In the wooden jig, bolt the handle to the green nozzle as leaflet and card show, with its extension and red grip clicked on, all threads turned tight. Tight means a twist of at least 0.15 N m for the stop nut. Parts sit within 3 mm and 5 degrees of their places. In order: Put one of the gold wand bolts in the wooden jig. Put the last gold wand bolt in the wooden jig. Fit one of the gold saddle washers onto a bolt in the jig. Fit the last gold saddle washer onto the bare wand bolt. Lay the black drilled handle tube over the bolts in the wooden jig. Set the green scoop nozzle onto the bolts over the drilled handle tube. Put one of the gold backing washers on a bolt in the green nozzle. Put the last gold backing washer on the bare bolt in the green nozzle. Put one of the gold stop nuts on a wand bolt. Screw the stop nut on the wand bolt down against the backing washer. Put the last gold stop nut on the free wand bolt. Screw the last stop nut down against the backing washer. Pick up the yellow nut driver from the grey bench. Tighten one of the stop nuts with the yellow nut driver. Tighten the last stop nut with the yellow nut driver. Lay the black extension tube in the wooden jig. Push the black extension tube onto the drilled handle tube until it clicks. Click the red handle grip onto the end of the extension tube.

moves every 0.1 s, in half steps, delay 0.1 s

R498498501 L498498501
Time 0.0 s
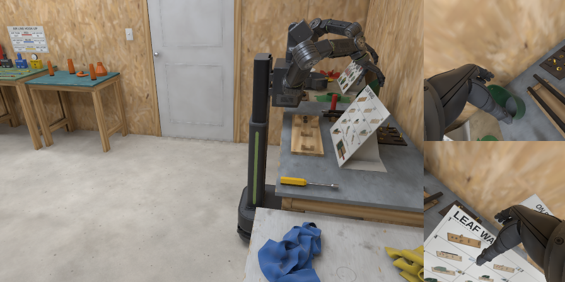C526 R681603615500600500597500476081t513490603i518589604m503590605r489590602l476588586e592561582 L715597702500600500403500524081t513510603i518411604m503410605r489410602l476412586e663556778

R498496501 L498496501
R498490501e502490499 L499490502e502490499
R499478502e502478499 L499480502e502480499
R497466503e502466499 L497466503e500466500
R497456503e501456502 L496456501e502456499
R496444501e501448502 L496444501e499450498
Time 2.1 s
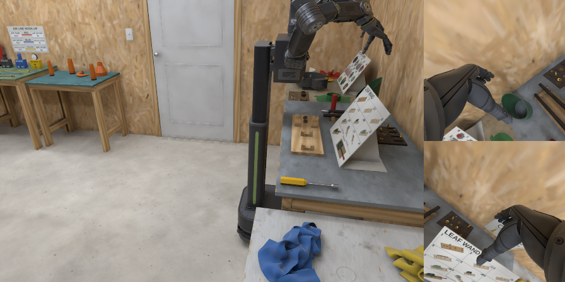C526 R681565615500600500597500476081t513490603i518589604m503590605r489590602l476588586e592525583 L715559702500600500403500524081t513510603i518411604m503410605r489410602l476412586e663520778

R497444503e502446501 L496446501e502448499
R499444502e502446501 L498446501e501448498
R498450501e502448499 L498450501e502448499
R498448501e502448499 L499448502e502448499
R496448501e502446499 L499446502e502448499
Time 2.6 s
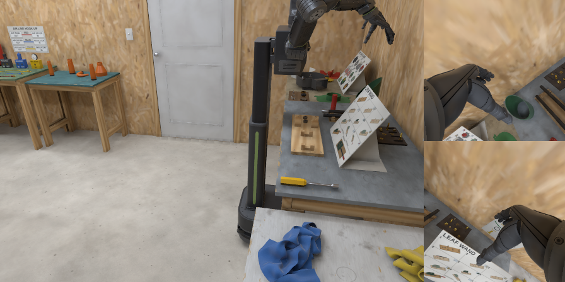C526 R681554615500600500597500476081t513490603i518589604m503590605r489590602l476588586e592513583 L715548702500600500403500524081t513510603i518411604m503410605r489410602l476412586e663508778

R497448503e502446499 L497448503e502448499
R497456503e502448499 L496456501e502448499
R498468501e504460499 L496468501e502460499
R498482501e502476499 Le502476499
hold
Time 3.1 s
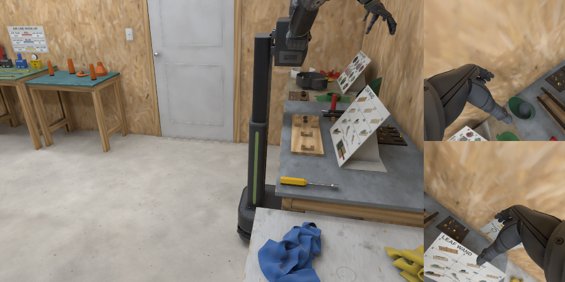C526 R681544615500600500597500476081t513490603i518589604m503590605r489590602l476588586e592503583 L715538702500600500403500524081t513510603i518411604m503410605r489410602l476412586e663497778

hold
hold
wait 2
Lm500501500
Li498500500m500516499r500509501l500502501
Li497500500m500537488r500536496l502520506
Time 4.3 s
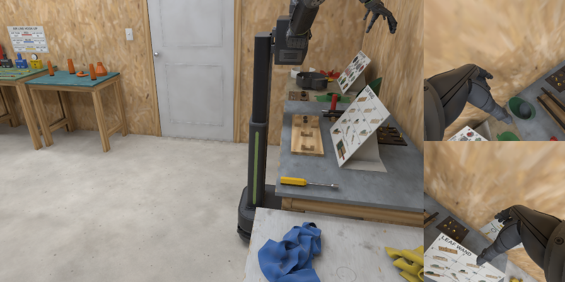C526 R681543615500600500597500476081t513490603i518589604m503590605r489590602l476588586e592501583 L715538702500600500403500524061t513510603i513411604m505463569r491467564l482468565e663496778

Li500501500m500500496r500499496l500499496
L496512495498502501500t500494501i500506501m500500497
L496532485498506499500t500491500i500511497
L494562472496508499500t500488495i500514490e532522495
L493588460493512498500t500487488i500513487e545532492
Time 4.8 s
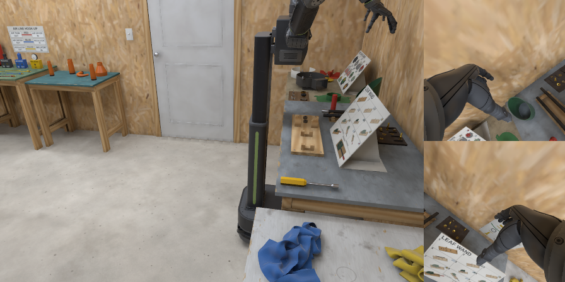C526 R681543615500600500597500476081t513490603i518589604m503590605r489590602l476588586e592501583 L715540701500600500403500525052t513505604i513418605m505463563r491466556l482467551e664497778

L493608452491514498500t500489487i500510490
L493622444491516498500t500489491i500510496
L494630441491516498500t501489496i501510499
L496634441491516498500t501490499i501505500e560538448
L500634442493514498500t501496500i501505500e563544441
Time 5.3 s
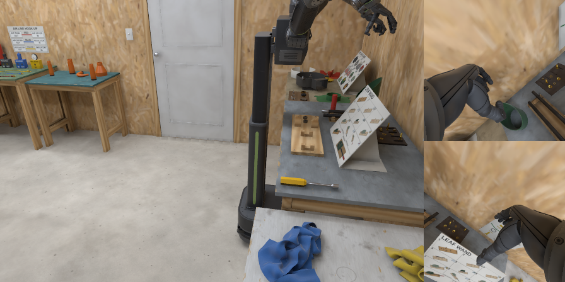C526 R681543615500600500597500476081t513490603i518589604m503590605r489590602l476588586e592501583 L715562691501600495406503534024t513487591i513438592m505463562r491466556l482467550e674504773

L507634442493514498500t500499500i500504500e565554436
L511636443493512496500i500503500e567568434
L516636444493512496500t500499500
L517636443495512495500t500496500
L520634445496510495500t500498499i500503499l500500499e554598431
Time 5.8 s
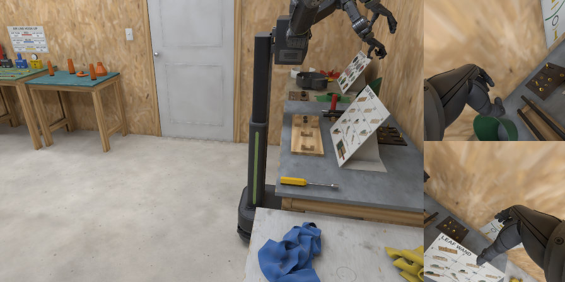C526 R681543615500600500597500476081t513490603i518589604m503590605r489590602l476588586e592501583 L717592678502600491410506543017t514482591i514443592m505463562r491466556l482467550e688515760

L522634446496508495500t500494498i501507497m500500498r500500498l500500498e545602429
L524634446498508494500t500499499i500502499m500501500r500501500l500501500e538620435
L526634445t501499501i500498501m500500501r500500501e530632442
L526634445500506494500t500501501m500500501r500500501e519634441
L528634444
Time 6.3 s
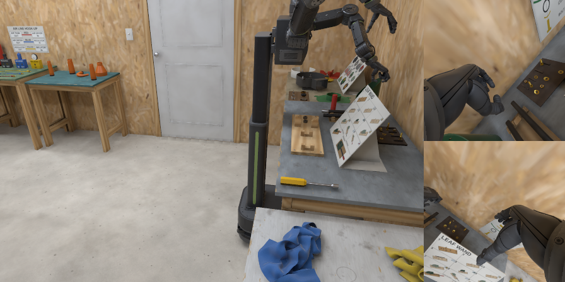C526 R681543615500600500597500476081t513490603i518589604m503590605r489590602l476588586e592501583 L722621665503599490413508549010t514478590i515446591m505464562r492467555l482467550e698538746

L527632441500504494500e494642440
R497498503 L528630436502504493500e478658442
L527628434504502493500e463652427
L525604427504500493500e454614409
L518566416504500493500e450576394
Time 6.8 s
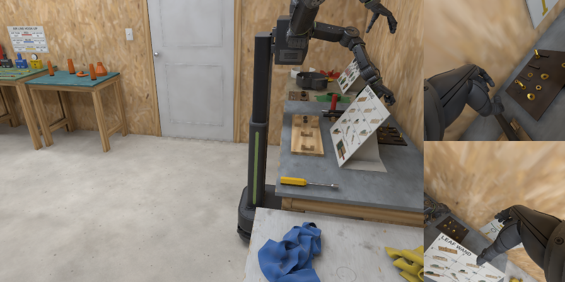C526 R681543615500600500597500476081t513490603i518589604m503590605r489590602l476588586e592501583 L728649651506600492415509552012t514478591i515444592m505464562r492466556l482468550e696568732

L511538420e449556406
L502532441e453554428
L499528467e463544456
Le479528477
hold
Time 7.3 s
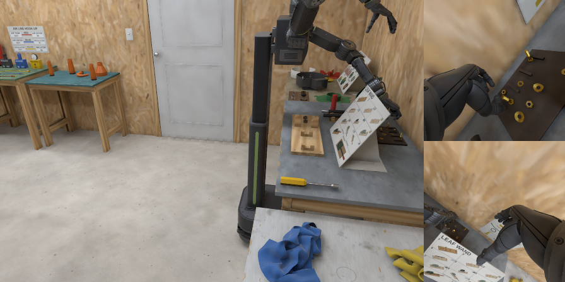C526 R681543614500600500597500476081t513490603i518589604m503590605r489590602l476588586e592501583 L731661637508600494416510553012t514478591i515444592m505464562r492466556l482468550e686582715

hold
hold
L499498502502500499500
hold
hold
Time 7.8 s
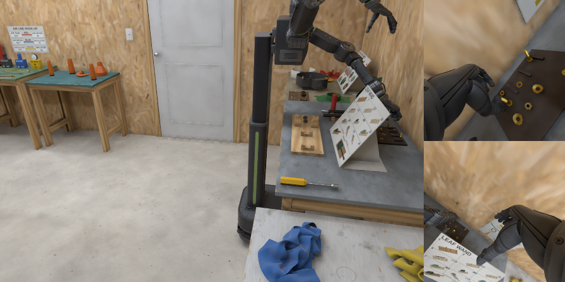C526 R681543615500600500597500476081t513490603i518589604m503590605r489590602l476588586e592501583 L731662636509599494416510553012t514478591i515444592m505464562r492466556l482468550e685583714

hold
hold
hold
L497498505
hold
hold
